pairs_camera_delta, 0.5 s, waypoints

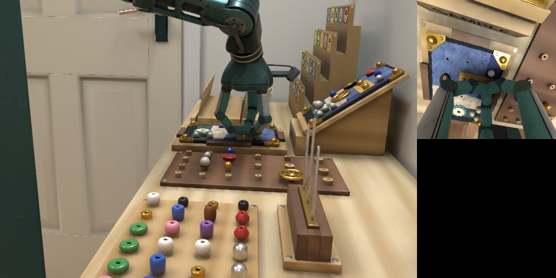R 71 -7 871, -2 96 27, -36 24 -90, 0, tips 0 -6 136, 6 3 136, -6 3 136. Base. Camera 248, 2 -96 -27

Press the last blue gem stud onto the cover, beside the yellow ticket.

position x=-24 y=+1 z=-61 rotation rx=+0.1 ry=+0.0 rz=+0.2 grip=+20 thumb thumb_x=+0 thumb_y=-12 thumb_z=+1 index index_x=+10 index_y=+6 index_z=+0 middle middle_x=-10 middle_y=+6 middle_z=+0 | base forward=+0 left=+0 turn_left=+0.0
